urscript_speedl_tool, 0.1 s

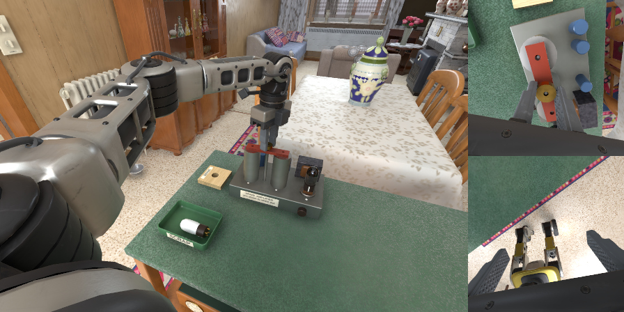R 348 46 28, 0 100 0, 70 0 -71, 110. L 97 336 539, 0 100 0, 73 0 68, 26. Base. Head 45 35. Camera 1303, 0 57 82, 100 0 0

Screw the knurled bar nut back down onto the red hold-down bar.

speedl(in_tool([0.000, 0.000, 0.000, 0.00, 0.00, 0.00]), a=5) # right
rq_move(0) # right
speedl(in_tool([0.000, 0.000, 0.000, 0.01, 0.00, 2.15]), a=5) # left
rq_move(214) # left
set_base([0.000, 0.000, 0.00])
set_head([0.00, 0.00])
